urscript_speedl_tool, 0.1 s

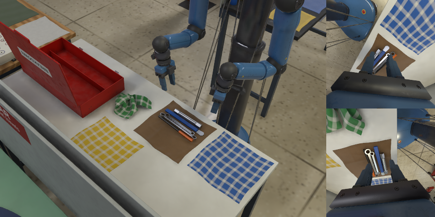R 56 1145 1259, 20 96 -18, 69 0 73, 50. L 271 1143 1109, -11 99 1, -32 -3 -95, 36. Base. Camera 1305, 2 72 69, 100 -3 0

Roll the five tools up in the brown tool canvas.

speedl(in_tool([-0.015, 0.039, 0.079, 0.01, 0.36, -0.04]), a=5) # right
rq_move(134) # right
speedl(in_tool([-0.015, 0.002, 0.076, 0.06, 0.12, 0.54]), a=5) # left
rq_move(158) # left
set_base([0.000, 0.000, 0.00])
